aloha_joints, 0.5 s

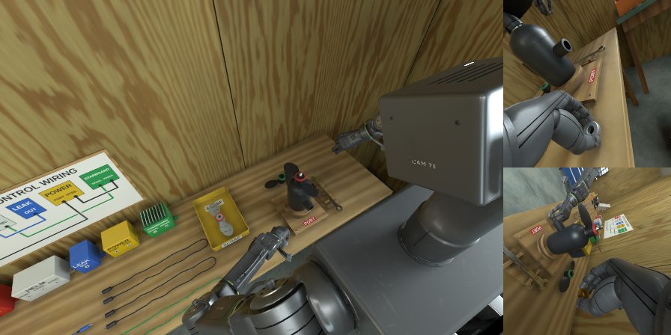R joints 55 76 -80 98 122 -32 -96, 495 -324 227, 44 0 -90, 16 98 7, 11, tips 12 28 104, 20 51 105, 5 52 105, -8 36 47, -19 35 43. L joints 24 34 -77 93 30 -29 13, 358 27 13, -5 -9 -99, -58 81 -5, 21, tips 13 -19 105, 17 -52 106, 3 -52 106, -11 -45 102, -23 -47 92. Torso joints 874. Base. Camera 32 244 976, 60 -23 -77, -47 -88 -10
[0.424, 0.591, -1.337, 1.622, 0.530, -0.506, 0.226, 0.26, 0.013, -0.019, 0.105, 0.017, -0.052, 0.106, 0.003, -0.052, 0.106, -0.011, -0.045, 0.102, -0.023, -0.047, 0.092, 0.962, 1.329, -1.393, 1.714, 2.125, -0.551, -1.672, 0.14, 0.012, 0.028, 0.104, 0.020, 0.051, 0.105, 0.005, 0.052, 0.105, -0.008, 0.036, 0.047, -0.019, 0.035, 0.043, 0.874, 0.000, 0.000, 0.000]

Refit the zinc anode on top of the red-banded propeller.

[0.494, 0.670, -1.305, 1.857, 0.586, -0.681, 0.254, 0.07, 0.015, -0.046, 0.096, 0.017, -0.038, 0.100, 0.004, -0.043, 0.102, -0.011, -0.045, 0.102, -0.023, -0.047, 0.092, 0.961, 1.330, -1.392, 1.715, 2.127, -0.551, -1.674, 0.00, 0.012, 0.037, 0.102, 0.019, 0.047, 0.104, 0.005, 0.046, 0.103, -0.008, 0.036, 0.048, -0.018, 0.035, 0.043, 0.874, 0.000, 0.000, 0.000]
